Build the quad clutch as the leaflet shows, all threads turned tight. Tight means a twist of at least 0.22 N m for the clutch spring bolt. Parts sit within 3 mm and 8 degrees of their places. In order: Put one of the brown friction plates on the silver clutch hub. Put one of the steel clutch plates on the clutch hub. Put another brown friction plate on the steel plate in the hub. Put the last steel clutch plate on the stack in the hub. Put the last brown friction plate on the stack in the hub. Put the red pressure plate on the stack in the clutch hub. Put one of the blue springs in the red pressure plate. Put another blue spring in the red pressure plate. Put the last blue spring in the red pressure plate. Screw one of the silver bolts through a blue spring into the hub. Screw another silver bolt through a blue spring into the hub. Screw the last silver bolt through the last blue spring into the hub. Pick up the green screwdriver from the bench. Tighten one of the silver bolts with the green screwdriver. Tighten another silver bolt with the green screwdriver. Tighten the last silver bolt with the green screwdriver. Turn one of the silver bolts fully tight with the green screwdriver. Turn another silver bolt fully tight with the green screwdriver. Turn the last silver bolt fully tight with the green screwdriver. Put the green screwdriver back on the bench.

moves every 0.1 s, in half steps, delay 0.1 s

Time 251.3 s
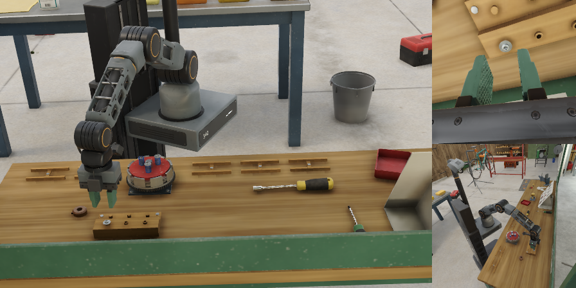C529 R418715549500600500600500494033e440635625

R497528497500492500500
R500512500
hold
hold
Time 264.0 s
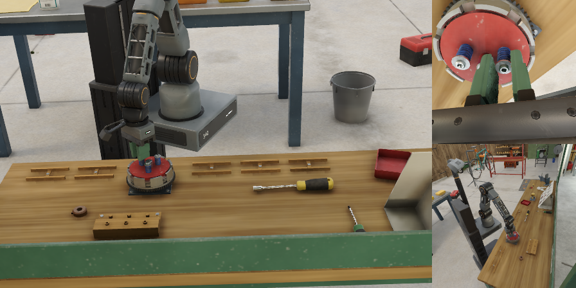C529 R435713611500600500445500583019e452600665

R501500499499612499500
R501500499499612499500
R501500499500610497500
R501500499500612497500
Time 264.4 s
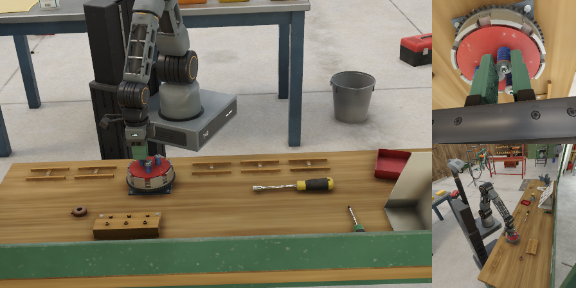C529 R435713611500600500524500597019e452600665

R501500499500612500500
R501500499500612500500
R501500499499612499500
R501500499499614499500
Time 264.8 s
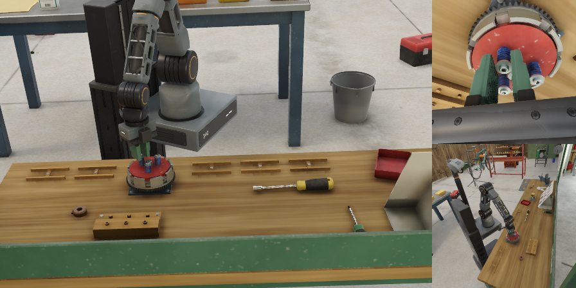C529 R435713611500600500587500549019e452600665

R500500497499612499500
R500500497499612499500
R500500497499610499500
R500500497499612499500
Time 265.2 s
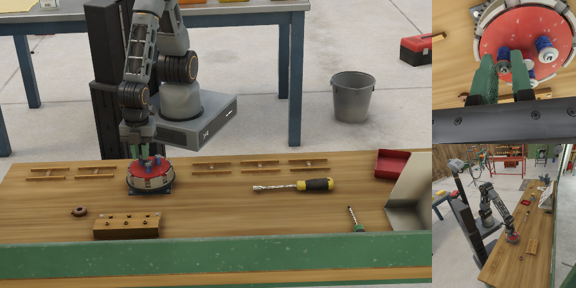C529 R435713611500600500595500469019e452600665

R500500497499612499500
R500500497499612499500
R499500499499612499500
R499500499499612499500
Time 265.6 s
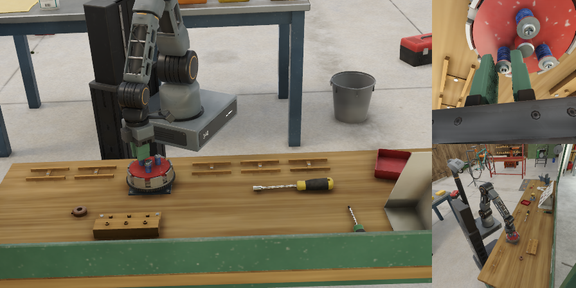C529 R435713611500600500542501409019e452600665

R499500499499612499500
R499500499499612499500
R499500499499612499500
R500500500500610500500
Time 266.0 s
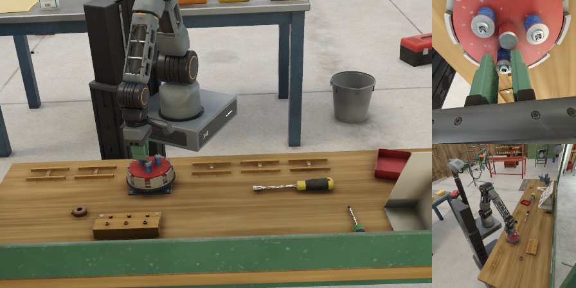C529 R435713611500600500471500404019e451600665

R500500500500612500500
R500500500500612500500
R500500500500612500500
R500500500500604500510
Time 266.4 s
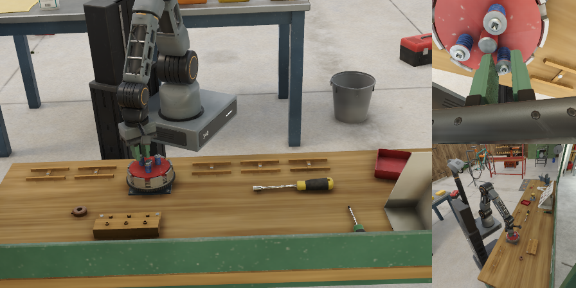C529 R435713611500600500406500466019e452600665

R500500500500566500507
hold
hold
hold
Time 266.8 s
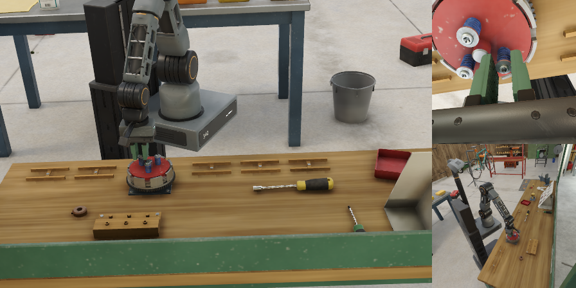C529 R435713611500600500400500505019e452600665

hold
hold
hold
R500500500500492500500
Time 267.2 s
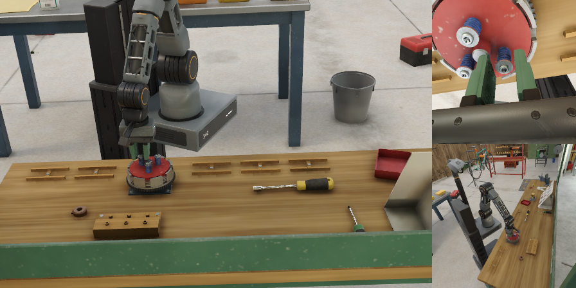C529 R435713611500600500400500504026e452600665

R500500500500454500500
R500500500500414500500
R500500500500394500500
R500500500500390500500
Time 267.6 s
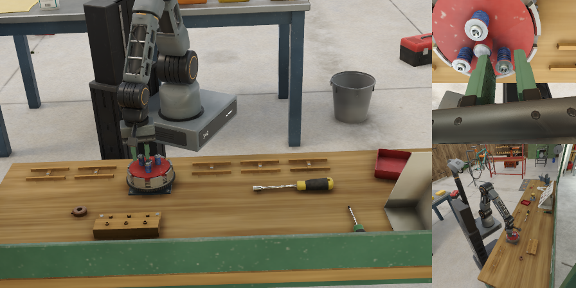C529 R435713611500600500404500471026e452600665

R500500500499388501500
R500500500499390501500
R500500500501390501500
R500500500501388501500
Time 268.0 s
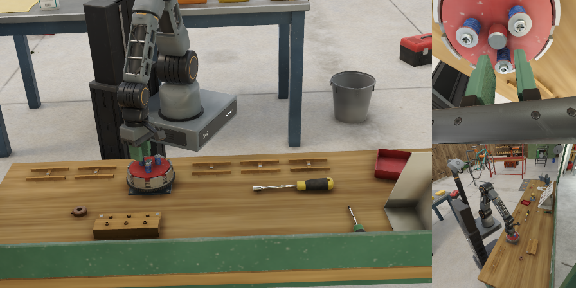C529 R435713611500600499455500411026e452600665

R500500500500388500500
R500498500500390500500
R500500500500390500500
R500500500501388501500
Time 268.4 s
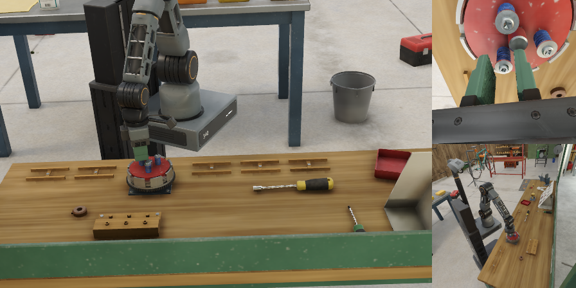C529 R435713611500600500544500410026e451600665

R500500500500388503500
R500500500499388501500
R500500500500388500500
R500500500501388501500
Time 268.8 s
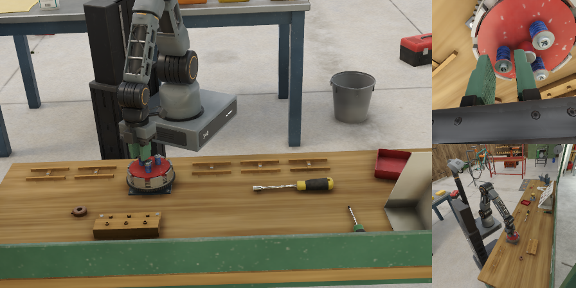C529 R435713611500600500596500471026e452600665

R500500500501388501500
R500500500500388500500
R500500500500390500500
R500500500499390501500
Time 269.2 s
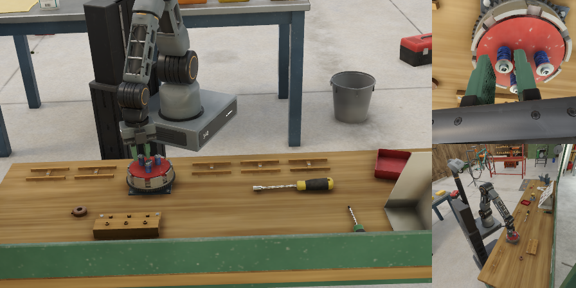C529 R435713611500600500586500551026e451600665

R500500500500390503500
R500500500501388501500
R500500500501390501500
R500500500500388500500
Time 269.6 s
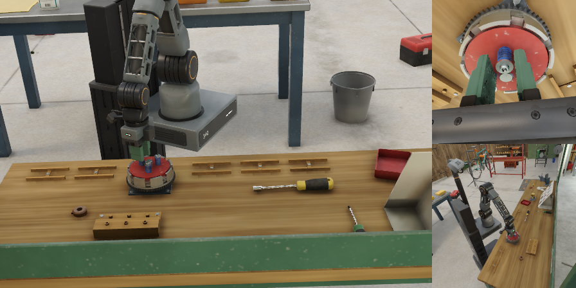C529 R435713611500600500521500598026e452600665

R500498500500390500500
R500500500500390500500
R500500500499390501500
R500500500499396501500
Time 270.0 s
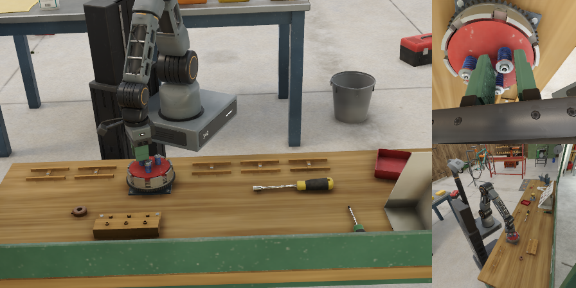C529 R435713611500600500443500582026e452600665

R500500500500434500500
R500500500500474500500
hold
R500500500500500500474
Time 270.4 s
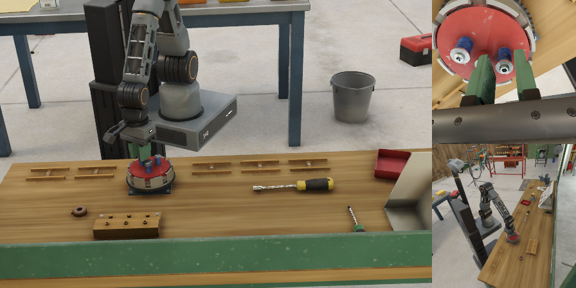C529 R435713611500600499415501553026e452600665

R500500500
hold
hold
hold
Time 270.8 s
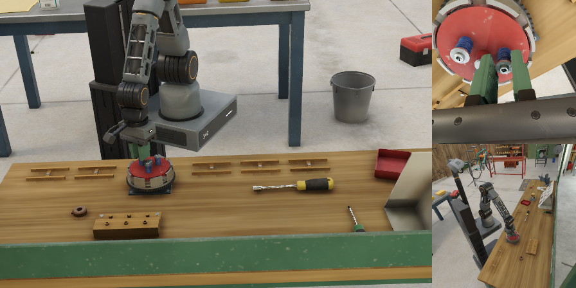C529 R435713611500600499415501553019e451600665

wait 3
R500500500500546500500
R500500500500592500500
R500500500501610499500
R500500500501610499500
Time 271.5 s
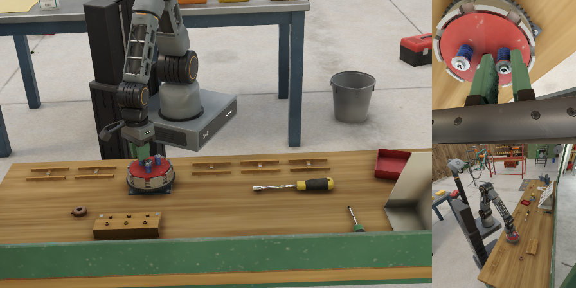C529 R435713611500600500446500584019e451600665

R501500499501612499500
R501500499501612499500
R501500499500612497500
R501500499499610499500
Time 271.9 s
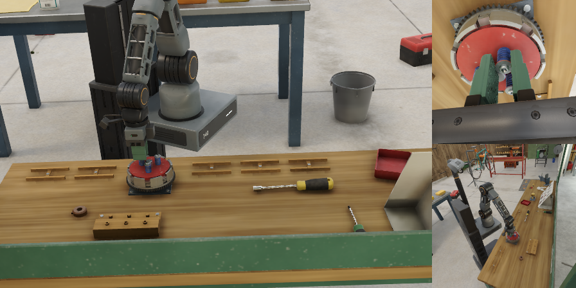C529 R435713611500600500515500599019e451600665

R501500499500612500500
R501500499501610499500
R501500499500612497500
R501500499500612497500
